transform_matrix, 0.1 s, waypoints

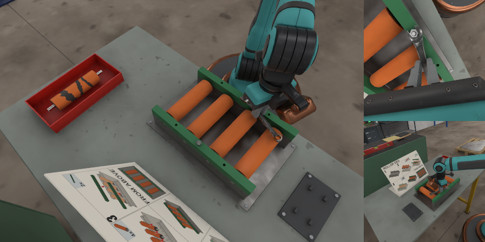R 421 320 102, -1 0 -100, -99 16 1, 13. Camera 784 497 650, -27 -43 -86, -83 55 -2
matrix: -0.160 -0.987 -0.010 0.421 -0.987 0.160 0.002 0.320 0.000 0.010 -1.000 0.102; gripper: 0.013

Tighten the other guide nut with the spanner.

matrix: -0.627 -0.779 0.003 0.451 -0.779 0.627 0.000 0.306 -0.002 -0.002 -1.000 0.103; gripper: 0.000
